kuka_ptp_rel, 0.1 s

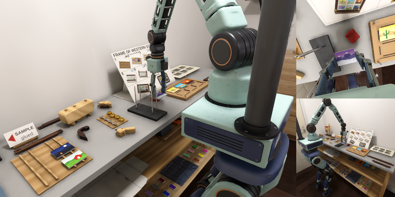R joints 22 34 1 115 0 32 -22, 442 -156 78, 0 1 -100, 1 -100 -1, 71. Torso joints 384. Base. Camera -164 573 477, 62 -66 -41, -75 -66 -6

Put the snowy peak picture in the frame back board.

PTP_REL {A1 3.39, A2 0.97, A3 0.08, A4 -1.89, A5 -0.05, A6 0.94, A7 -3.30}
GRIP(63.2)
